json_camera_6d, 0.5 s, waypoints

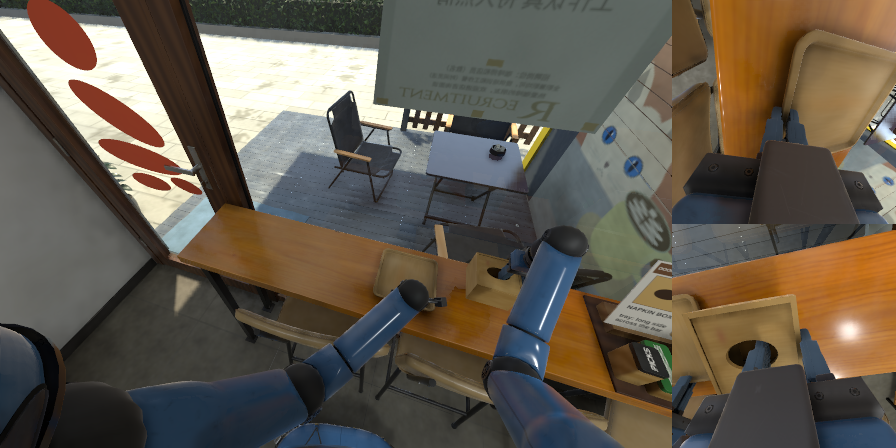R 510 158 757, 6 53 85, 95 22 -21, 41. L 211 249 830, 13 35 93, 29 -91 30, 9. Base. Camera 1741, 0 -68 -73
{"right": {"position": [0.510, 0.158, 0.757], "rotation": [0.301, -0.820, 0.487, 0.952, 0.225, -0.210], "gripper": 0.041}, "left": {"position": [0.211, 0.249, 0.830], "rotation": [-0.949, -0.229, 0.217, 0.288, -0.908, 0.304], "gripper": 0.009}, "base": [0.000, 0.000, 0.000]}

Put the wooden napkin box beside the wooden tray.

{"right": {"position": [0.509, 0.157, 0.756], "rotation": [0.301, -0.820, 0.486, 0.952, 0.226, -0.209], "gripper": 0.031}, "left": {"position": [0.210, 0.249, 0.829], "rotation": [-0.951, -0.226, 0.211, 0.282, -0.912, 0.297], "gripper": 0.000}, "base": [0.033, 0.130, -0.002]}
